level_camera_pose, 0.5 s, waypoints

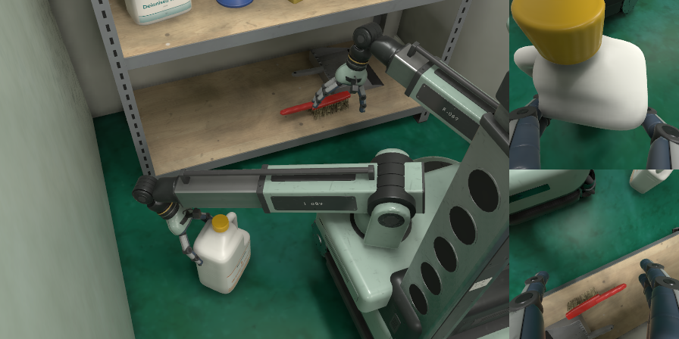R 247 1066 1092, -20 98 -7, -98 -20 0, 126, tips 0 -75 146, 12 74 147, -12 74 147. L -149 1248 724, 59 79 -18, -30 0 -95, 105, tips 0 63 146, 12 -59 150, -12 -58 147. Camera 1424, -1 78 62, 100 1 0
R562766523480598493402480500126t500500500i500500500m500500500 L463812431559579482470500405105t500500500i500500500m500500500

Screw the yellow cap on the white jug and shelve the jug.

R545779514455588484418466545126 L474812443563577507511500401090t500464501i500509502m500523501
